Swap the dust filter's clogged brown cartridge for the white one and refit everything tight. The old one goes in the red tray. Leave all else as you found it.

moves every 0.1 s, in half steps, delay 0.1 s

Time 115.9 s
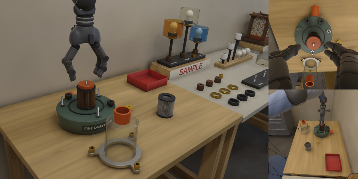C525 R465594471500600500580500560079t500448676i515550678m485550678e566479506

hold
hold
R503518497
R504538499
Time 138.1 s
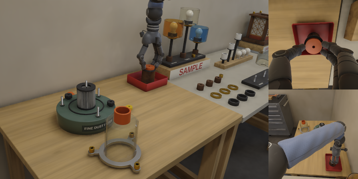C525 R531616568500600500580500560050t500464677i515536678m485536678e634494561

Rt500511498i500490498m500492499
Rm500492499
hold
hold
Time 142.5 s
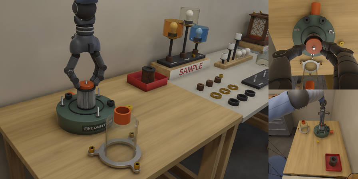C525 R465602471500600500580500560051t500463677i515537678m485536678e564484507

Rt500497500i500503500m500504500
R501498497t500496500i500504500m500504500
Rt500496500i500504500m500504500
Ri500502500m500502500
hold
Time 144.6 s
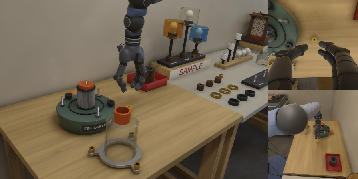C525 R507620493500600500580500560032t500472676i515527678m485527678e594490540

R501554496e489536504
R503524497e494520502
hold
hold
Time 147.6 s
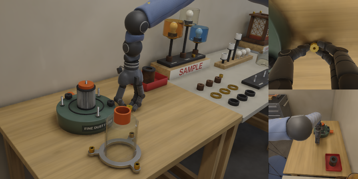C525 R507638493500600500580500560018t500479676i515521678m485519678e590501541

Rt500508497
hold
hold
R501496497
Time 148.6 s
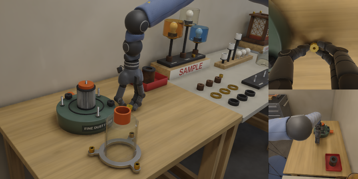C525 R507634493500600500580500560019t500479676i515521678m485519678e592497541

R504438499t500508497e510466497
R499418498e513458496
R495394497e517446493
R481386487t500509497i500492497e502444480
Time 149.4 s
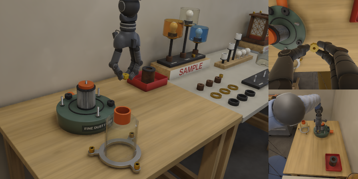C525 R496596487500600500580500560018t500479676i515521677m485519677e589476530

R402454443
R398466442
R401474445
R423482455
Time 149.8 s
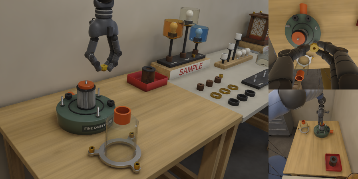C525 R474587476501600500580500560018t500479676i515521677m485519677e572475511

R451488469
R479492486
R496494495
R501496497
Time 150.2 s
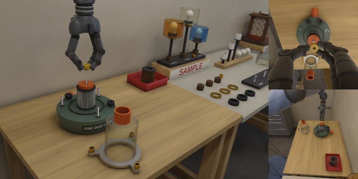C525 R465585471500600500580500560018t500479676i515521677m485519677e567475505

hold
hold
hold
R501518497
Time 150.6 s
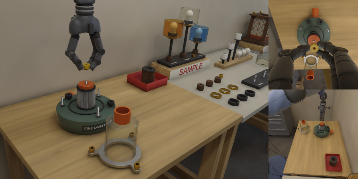C525 R465585470500600500580500560018t500479676i515521677m485519677e567476505

R500538500e487524500
R500546500500502500500
R501540497
R501530497
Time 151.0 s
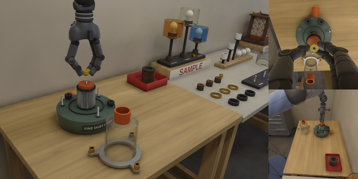C525 R464593471500600500580500560018t500479676i515521677m485519677e565480506

R501518497
hold
hold
R501502497
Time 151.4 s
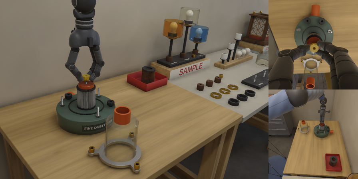C525 R465596471500600500580500560018t500479676i515521677m485519677e565482506

hold
hold
R501498497
R501500497t500508497i500493498m500494498
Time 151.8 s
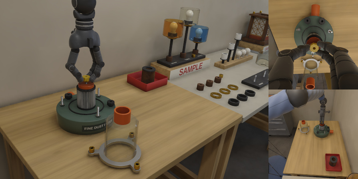C525 R464597471500600500580500560018t500479676i515521677m485519677e565482506

R501500497t500503499i500498499m500498499
Rt500499500i500501500m500501500
Rt500498500i500502500m500502500
Rt500497500i500502500m500502500
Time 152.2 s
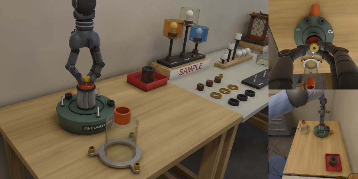C525 R465597471500600500580500560022t500477676i515523678m485521678e565482506

Rt500498500
R501496496
R499496484
R502496472
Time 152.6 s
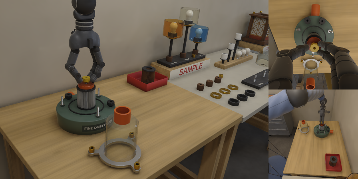C525 R464597470500600500580500560026t500476676i515526678m485522678e564482506

R531496484
R556496503i500494499
R533496513i500495499m500501500
R492498509i500498500m500502500
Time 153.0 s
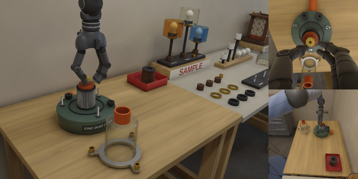C525 R471597469499600500580501560028t500473677i515524678m485522678e569481511

R469500516
R468500531m500501500
R485500547t500504499
R496498547t500506498
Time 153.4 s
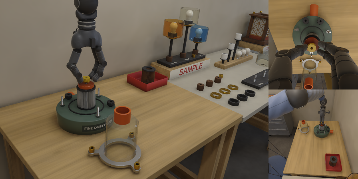C525 R465597475500600500580500560032t500469677i515523678m485524678e567482509

R466496519t500508498
R435496481t500509498
R463498461t500502500i500501500
R513498462t500498501m500501500
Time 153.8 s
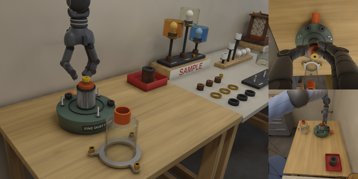C525 R458597476501600500580499559026t500478675i515523678m485529679e561484502

R538498454m500495499e509492510
R541496449m500491498
R552496473t500498500m500489498
R563498499t500499500m500494499
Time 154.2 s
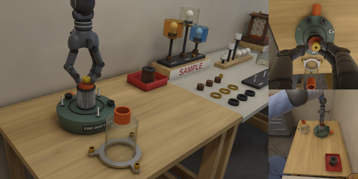C525 R467597468500600501580500560029t500475676i515528679m485524678e566481507

R533498511i500496499m500499500
R490498509i500499500m500502501
R469500514
R469498529
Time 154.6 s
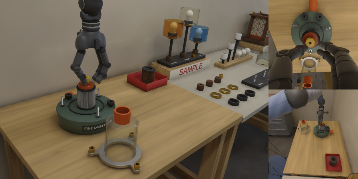C525 R468597470500600500580500560030t500471677i515525678m485524678e567482509

R487498544t500503499m500501500
R494498548t500505499
R464498520
R434498483t500508498
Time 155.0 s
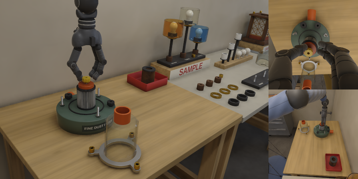C525 R463598478500600499580500560029t500473677i515525678m485525678e565483508

R463496461t500502500
R513496462t500499500
R541496456m500495499
R541496449t500498500m500490498
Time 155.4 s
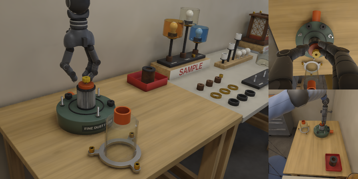C525 R462598472500600500580500560031t500475676i515525678m485533680e563483504

R552496473m500489497
R562498497
R533498511m500499500
R490498509m500502501
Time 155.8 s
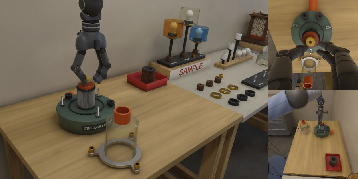C525 R471597469499600500580501560029t500473677i515525678m485522677e568482511

R469500516t500501500
R471498528
R487498544e497502499
R496498547t500504499m500501500
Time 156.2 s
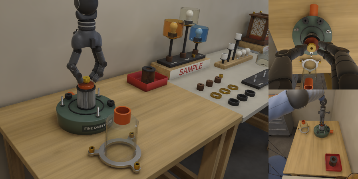C525 R465598475500600500580500560033t500469678i515525678m485524678e567482509

R466496519t500507499
R434498483t500508498
R461498462t500502500
R513498462t500499500
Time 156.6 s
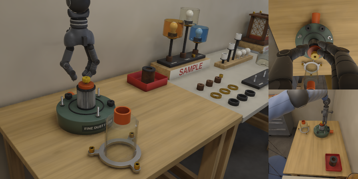C525 R457598476501600500580499559029t500476676i515525678m485530679e561484502

R541496456m500495499
R543496449m500490498
R554496472t500499500m500488498
R563498499m500494499
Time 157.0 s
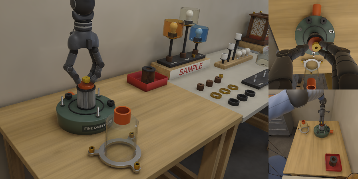C525 R467598468500600501580500560030t500474677i515528679m485525678e565482507

R533496511m500499500
R492498509m500502501
R471500515
R471498528t500502500m500502500
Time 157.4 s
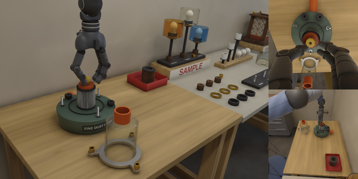C525 R468598470500600500580500560031t500471677i515525678m485524678e567482509

R487498544
R496498547
R466496519t500507498
R434496483t500507498
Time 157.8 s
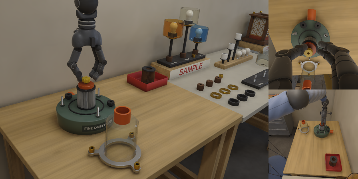C525 R463598478500600499580500560030t500473677i515525678m485525678e565484508

R461498462t500502499
R515498462t500499500
R541496456m500495500
R543496449m500490499e509494510
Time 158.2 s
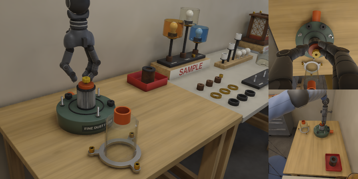C525 R462598472500600500580500560032t500474676i515525678m485533679e563484505

R552498473m500489498
R562498497
R533498511m500500499
R493498511m500502500
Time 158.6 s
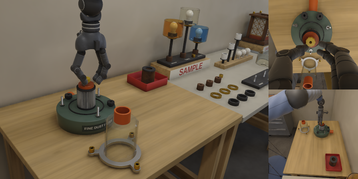C525 R471598469499600500580501560029t500473677i515525678m485523677e568482511

R471500515t500501500
R471498528
R487498544
R496496547t500504499
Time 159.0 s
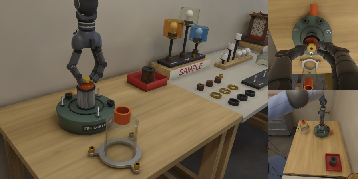C525 R465598475500600500580500560033t500469678i515525678m485524678e567483509

R466496519t500507499
R434496483t500507498
R461498462t500502499
R515498462t500499500
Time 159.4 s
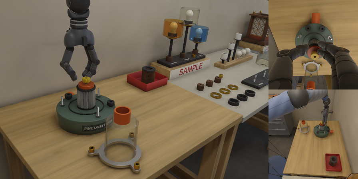C525 R457598476501600500580499559029t500475676i515525678m485529678e561485502

R542498455
R543498449m500491499
R545496469m500489498
R548498491m500495499
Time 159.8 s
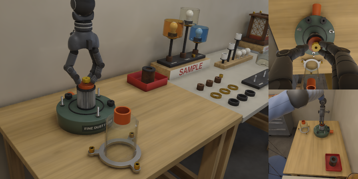C525 R466598468500600501580500560030t500474676i515528679m485525678e565483507

R524498509i500496499m500499500
R496498514m500502500e496500495
R489498505e489502487
hold
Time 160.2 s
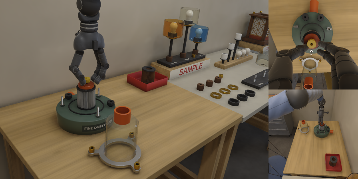C525 R468598470500600500580500560029t500473677i515525678m485524678e566482509

hold
hold
R493496513
R486496528
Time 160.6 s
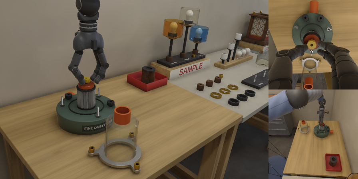C525 R467598471500600500580500560031t500471677i515525678m485525678e566482509

R492496542t500503499
R495498545t500505499
R466498519t500507498
R436498482t500507498
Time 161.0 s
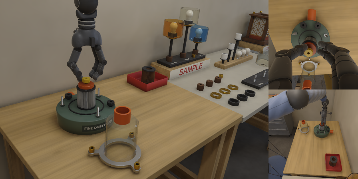C525 R463598478500600499580500560029t500473677i515525678m485525678e565484508

R463496461t500501499
R515498462t500499500
R541498456t500498501m500495500
R543496449m500491499
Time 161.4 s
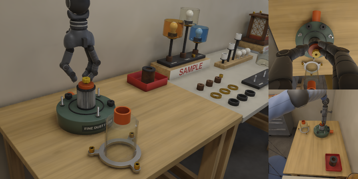C525 R462598472500600500580500560032t500474676i515525678m485533679e563484505

R552496473m500489498
R562498497
R533498511m500499500
R492498509m500502500
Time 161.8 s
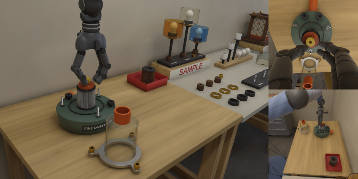C525 R471598469499600500580501560029t500472677i515525678m485523678e568482511

R471500515
R471498528t500502499
R487498544t500503499
R496498547t500505499
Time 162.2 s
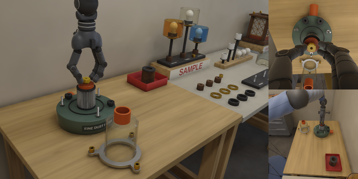C525 R465598475500600500580500560034t500469677i515525678m485525678e567484510

R466496519t500507498e473508469
R433496481t500508498
R463498461t500502499
R516500464t500499500
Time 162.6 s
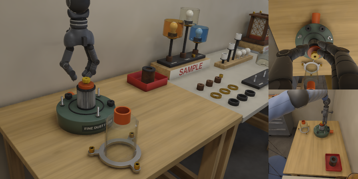C525 R457598476501600500580499559029t500476676i515525678m485529678e561485502

R543498457t500498501m500495500
R543496449m500491499
R544496467m500490498
R547498489m500496499
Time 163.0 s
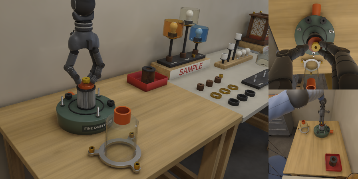C525 R466598468500600501580500560030t500474677i515528679m485524678e565483507

R523498507m500501500
R495498516i500499500
R479498521
R479498527
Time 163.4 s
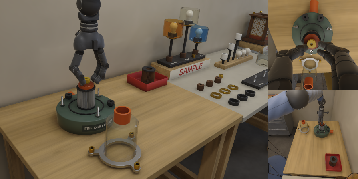C525 R467598471500600500580500560030t500472677i515525678m485525678e566483509

R491498538
R497498543t500503499
R481496519t500505499
R462496487t500506498
